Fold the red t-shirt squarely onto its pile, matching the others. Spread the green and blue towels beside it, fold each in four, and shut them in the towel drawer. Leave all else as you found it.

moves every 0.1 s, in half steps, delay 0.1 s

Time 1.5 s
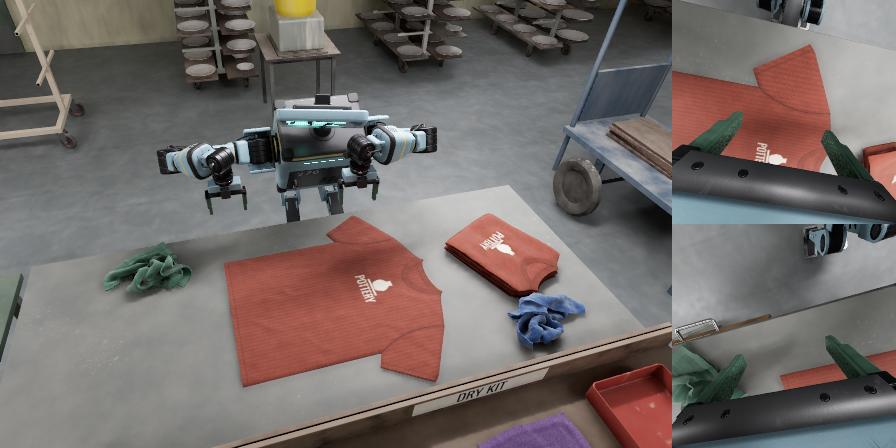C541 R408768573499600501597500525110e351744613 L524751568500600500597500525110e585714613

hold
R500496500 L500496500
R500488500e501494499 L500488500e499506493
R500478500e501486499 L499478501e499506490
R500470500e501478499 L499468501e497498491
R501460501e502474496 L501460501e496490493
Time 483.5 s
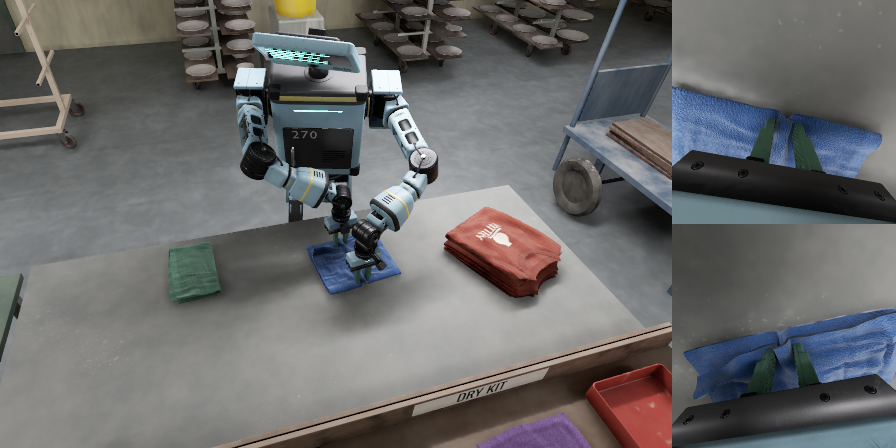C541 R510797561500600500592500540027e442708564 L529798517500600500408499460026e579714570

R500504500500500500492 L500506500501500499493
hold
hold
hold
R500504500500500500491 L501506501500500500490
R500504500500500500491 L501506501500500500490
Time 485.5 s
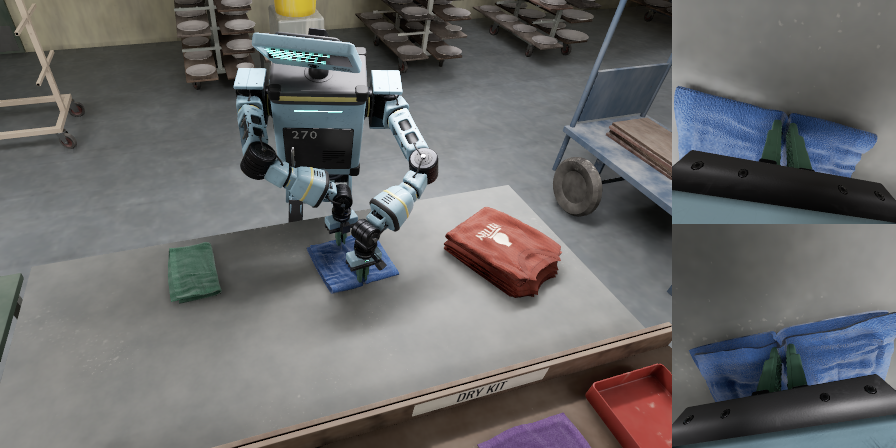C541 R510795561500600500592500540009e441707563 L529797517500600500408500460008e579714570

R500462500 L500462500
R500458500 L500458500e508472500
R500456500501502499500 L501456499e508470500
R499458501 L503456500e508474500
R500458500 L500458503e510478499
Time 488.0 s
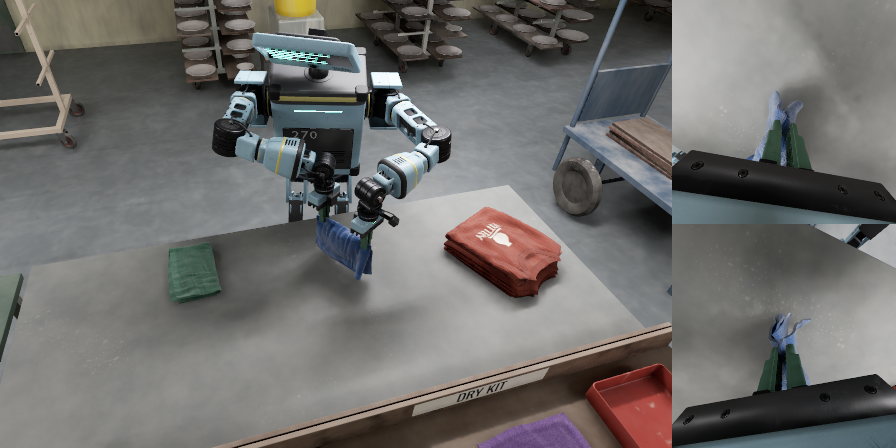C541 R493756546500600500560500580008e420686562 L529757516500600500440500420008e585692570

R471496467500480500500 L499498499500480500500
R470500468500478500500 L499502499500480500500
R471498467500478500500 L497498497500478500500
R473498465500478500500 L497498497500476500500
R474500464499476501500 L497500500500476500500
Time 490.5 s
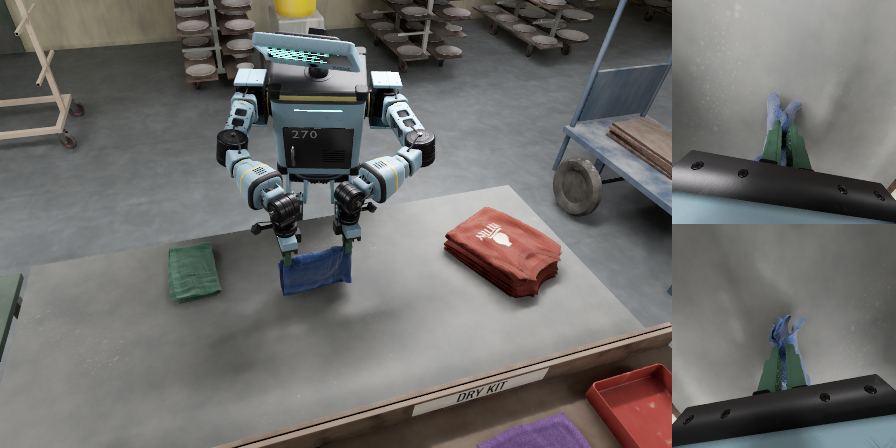C541 R468758500500600500470500595008e423696561 L514759514500600500531500405008e572694566

hold
hold
hold
hold
R500500500500498500500
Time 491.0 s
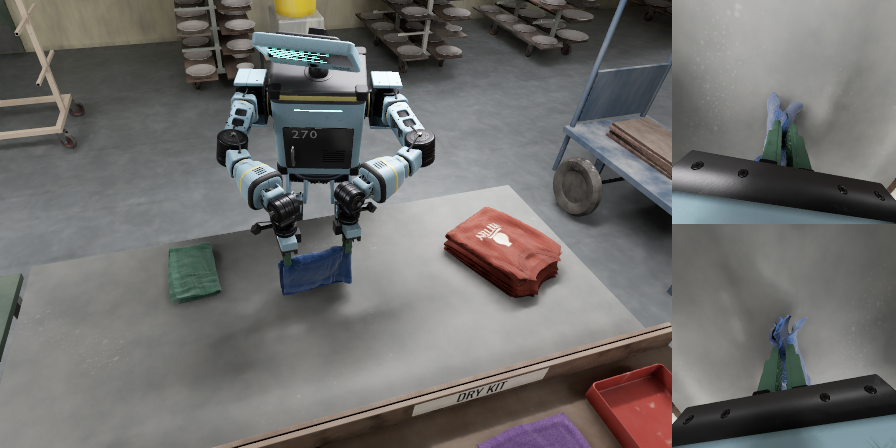C541 R468758500500600500470500595008e423696561 L514759514500600500531500405008e572694566

hold
hold
R500500500
hold
hold
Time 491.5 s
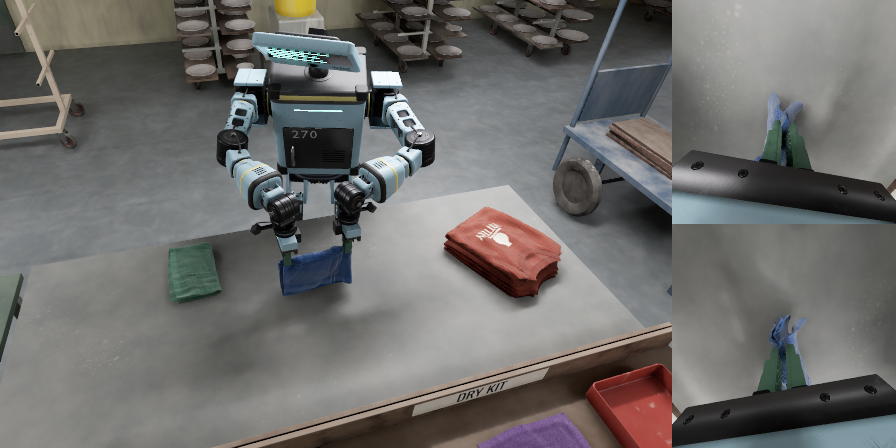C541 R468758500500600500469500595008e423696561 L514759514500600500531500405008e572694566

hold
R500504500 L500504500
R500508500 L500508500499500499500
R499514501497500500500 L500516503
R498520504496498498500 L498522504496498498500
R497526508494498497500e476504501 L498526507493498498500e506504500
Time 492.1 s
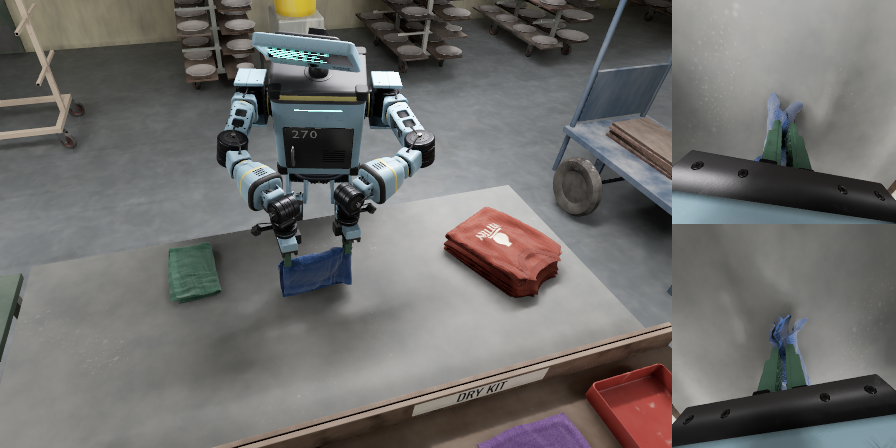C541 R468761500500600498469502595008e421697561 L514763515501600499531499405008e572696566

R497528511494500497500e470502501 L497526511493500498500e507502502
R495522518492500497500 L494520517493500498500e510502502
R492516524492498497500 L492516524493500498500e510500502
R491508528492498497500 L491510528493498498500
R492508529494500497500 L489508529493498498500
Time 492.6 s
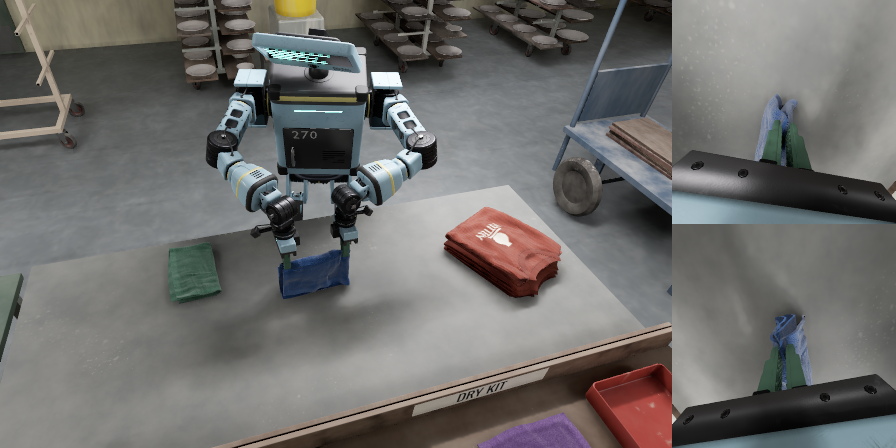C541 R466766504503600492469508595008e411697562 L513768519502600493530492405008e574696566

R491506528494500497500 L489508529493500498500
R491506528494500497500 L492508529494500497500
R491506528493500498500 L492508529494500497500
R492508529 L491506528494500497500
R492508529496498498500 L491506528494500500500
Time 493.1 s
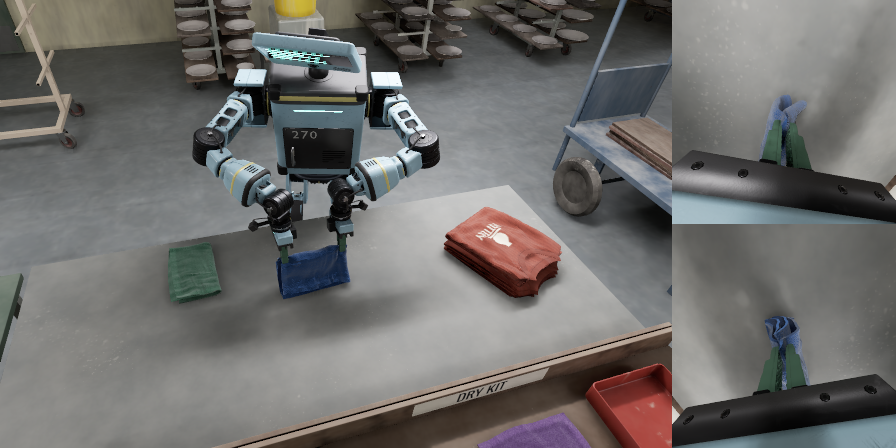C541 R464769512504599487470514594008e401696565 L510770527504599487530486406008e576695567

R491510528493498496500 L491510528493500498500
R491512528490500495500 L491514528492500497500
R492512527489500497500e471496510 L491514525489500497500
R492514524487500495500e474496511 L492516524487500495500
R494516522486500494500 L494516522486500494500
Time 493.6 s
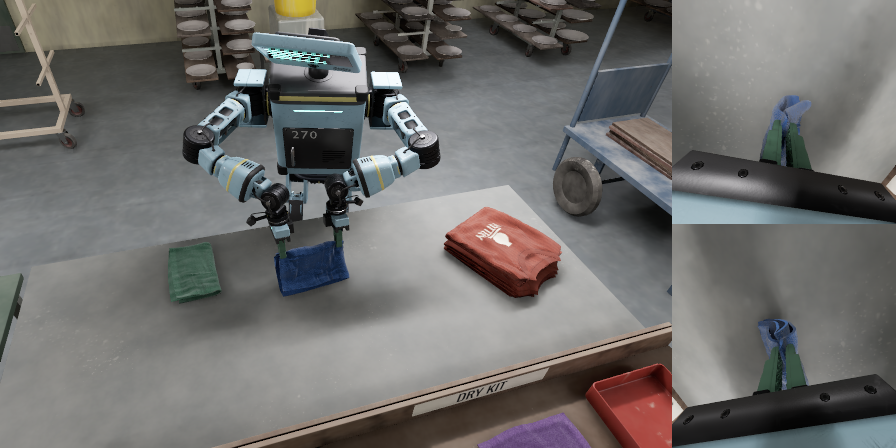C541 R461772520507597479470522593008e393696568 L508773535506598479530478407008e575696566

R494520522486500494500 L494518522485500495500
R494520522487500495500 L491520522486500497500
R494518522486500497500 L492518521487500495500e482504495
R492518521485500495500 L492518521487500495500e479504495
R492518521485500495500 L492518521485500495500
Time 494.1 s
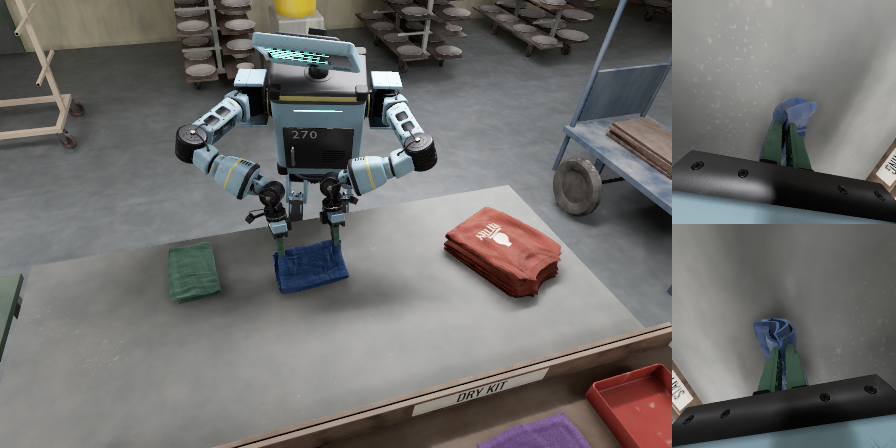C541 R460777526511594466471535589008e386699571 L506778541511594466529465411008e571698565

R492518521487500495500 L492518521485500495500
R494518522487498495500 L494518522485500495500
R494520522485500495500 L494518522485500495500
R494518522483500494500 L494518522486500494500
R494518522485500495500 L492518521486500494500
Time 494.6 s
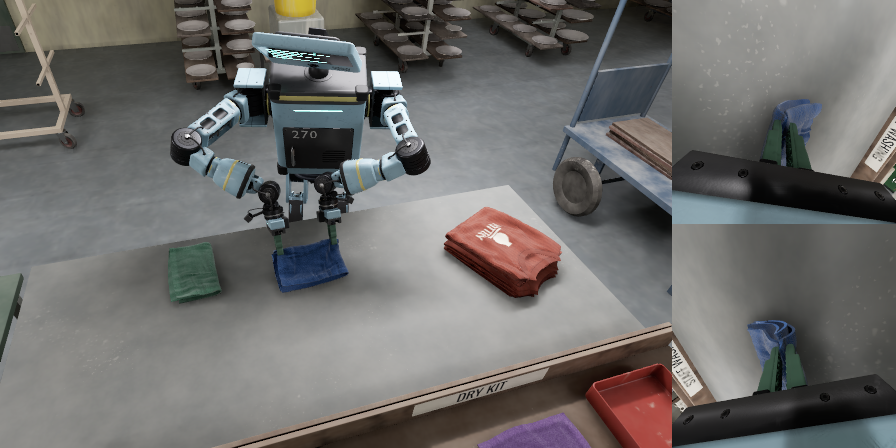C541 R458782532515588454473548584008e380705575 L504783547514588454527452417008e565702564

R494518522485500495500 L492518521485500495500
R492518524485500495500 L492518521485500495500
R492516524483500494500 L494518522485500495500
R492516524483500494500e484524518 L494516522485500495500
R492516524485500495500e487524515 L492516524485500495500
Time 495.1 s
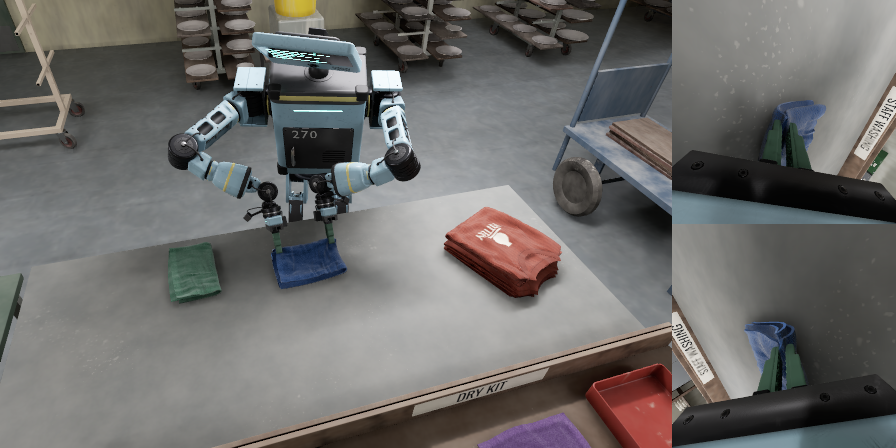C541 R456787538519579442476561576008e375713580 L502788553518580442524439424008e557709564

R492516521486500497500e487528518 L491516522485500495500e460520502
R492516521489500497500 L495516521487500495500
R495510518489500497500 L495510518490500495500
R497510514492500497500 L495508513493500496500
R498504507 L498506507496500498500
